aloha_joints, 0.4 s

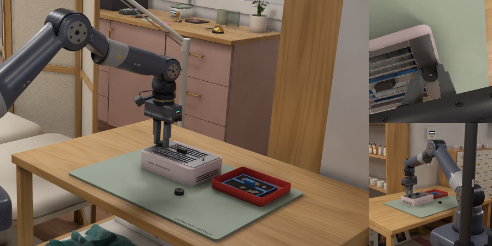R joints 4 59 48 0 73 167, 669 -44 77, 0 0 -100, -14 99 0, 25. Torso joints 521. Camera -476 -1352 688, 65 69 -30, 74 -67 6
[0.074, 1.030, 0.839, 0.003, 1.270, 2.922, 0.22, 0.521]

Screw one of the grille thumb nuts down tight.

[0.073, 1.028, 0.842, 0.003, 1.266, 2.624, 0.36, 0.521]
